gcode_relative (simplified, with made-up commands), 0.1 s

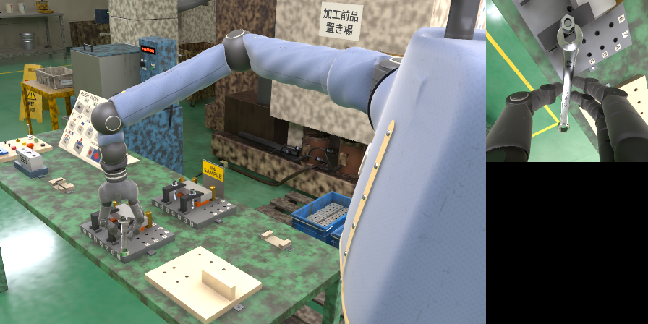R 782 -409 85, -6 -2 -100, -92 -40 6, 12, tips 0 -18 176, 15 17 178, -15 16 178. Base. Camera 255 731 825, 14 -91 -38, -99 -17 4

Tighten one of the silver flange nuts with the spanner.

G91 G1 X1.7 Y-2.6 Z-0.2 A0.0 B0.0 C0.0 S0.6
